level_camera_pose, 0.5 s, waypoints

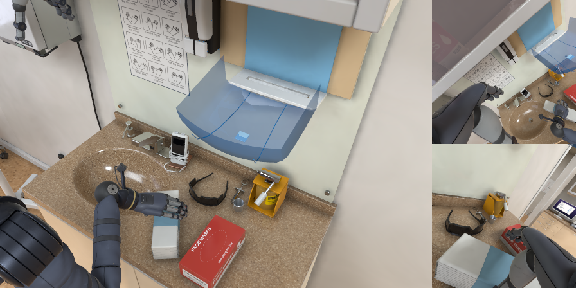R -167 945 714, 25 95 20, 97 -26 0, 96, tips 15 -22 118, 21 112 122, 4 112 122, -12 113 118, -28 105 102. L -349 298 695, 0 100 0, -53 0 -85, 96, tips 15 12 123, 21 -106 124, 4 -106 125, -13 -107 122, -28 -104 102. Camera 1042, 0 67 74, 100 0 0
R458736428525595520597474500096t500500500i500500500m500500500r500500500l500500500 L413575424500600500447500415096t500500500i500500500m500500500r500500500l500500500

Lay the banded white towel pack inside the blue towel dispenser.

R458746428525595520597474500096t500508504i500489504m500491503r500493504
